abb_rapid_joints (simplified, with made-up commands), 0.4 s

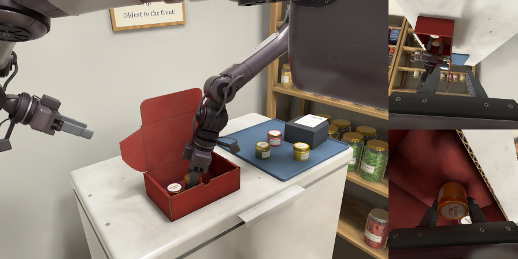R joints 70 2 -116 72 -38 -14 97, 463 105 893, 18 29 -94, -86 52 0, 51. L joints 85 48 -112 43 -71 70 -2, 551 342 1096, -1 -81 -59, 100 0 -2, 50. Torso joints 916. Base. Camera -151 459 1363, 78 -48 -40, -55 -84 -6
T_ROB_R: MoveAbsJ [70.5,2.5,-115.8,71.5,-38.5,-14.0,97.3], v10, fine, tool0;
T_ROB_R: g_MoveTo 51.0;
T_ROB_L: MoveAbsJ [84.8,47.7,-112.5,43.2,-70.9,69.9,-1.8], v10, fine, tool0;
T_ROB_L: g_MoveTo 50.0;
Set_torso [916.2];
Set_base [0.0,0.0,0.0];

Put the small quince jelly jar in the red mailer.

T_ROB_R: MoveAbsJ [69.2,1.9,-116.2,69.7,-37.5,-13.9,96.3], v30, fine, tool0;
T_ROB_R: g_MoveTo 66.0;
Set_base [0.0,-0.2,0.0];
